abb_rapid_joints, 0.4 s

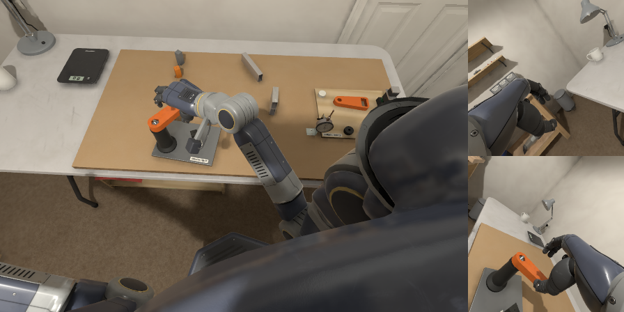R joints -8 5 -3 114 20 -55 -26, 506 -57 225, 47 17 -86, 72 49 49, 58, tips 15 11 124, 24 83 125, 6 83 126, -10 40 66, -22 39 60. L joints -3 11 46 111 5 -53 -13, 471 486 231, 42 29 -86, -71 -50 -51, 40, tips 15 -19 125, 24 -74 125, 6 -74 126, -10 -40 66, -21 -39 59. Torso joints 620. Base. Head -27 63. Camera 89 -28 708, 40 -21 -89, -46 -89 0
T_ROB_R: MoveAbsJ [-7.9,4.7,-2.8,114.3,20.0,-54.7,-25.5], vmax, fine, tool0;
T_ROB_R: g_MoveTo 57.6;
T_ROB_R: Set_thumb [15.3,10.6,124.3];
T_ROB_R: Set_index [23.5,83.1,125.4];
T_ROB_R: Set_middle [6.0,83.2,125.7];
T_ROB_R: Set_ring [-9.8,40.2,66.0];
T_ROB_R: Set_little [-21.6,39.0,59.9];
T_ROB_L: MoveAbsJ [-2.5,11.2,45.7,111.3,4.8,-52.6,-13.1], vmax, fine, tool0;
T_ROB_L: g_MoveTo 40.1;
T_ROB_L: Set_thumb [15.2,-18.9,124.8];
T_ROB_L: Set_index [23.7,-73.9,125.0];
T_ROB_L: Set_middle [6.3,-74.2,125.8];
T_ROB_L: Set_ring [-9.9,-40.2,66.1];
T_ROB_L: Set_little [-21.1,-39.4,59.5];
Set_torso [620.3];
Set_base [0.0,0.0,0.0];
Set_head [-27.2,63.0];

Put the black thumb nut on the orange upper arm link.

T_ROB_R: MoveAbsJ [1.5,8.4,4.0,112.5,28.0,-61.1,-39.1], vmax, fine, tool0;
T_ROB_R: g_MoveTo 55.2;
T_ROB_R: Set_thumb [15.3,12.1,124.3];
T_ROB_R: Set_index [23.6,82.9,125.4];
T_ROB_R: Set_middle [6.0,82.2,124.7];
T_ROB_R: Set_ring [-9.9,40.3,65.8];
T_ROB_R: Set_little [-21.2,39.2,59.4];
T_ROB_L: g_MoveTo 40.6;
T_ROB_L: Set_thumb [15.3,-19.6,124.8];
T_ROB_L: Set_middle [6.3,-74.3,125.8];
T_ROB_L: Set_ring [-10.0,-40.4,65.7];
T_ROB_L: Set_little [-21.6,-39.3,58.9];
Set_base [0.1,0.0,0.0];
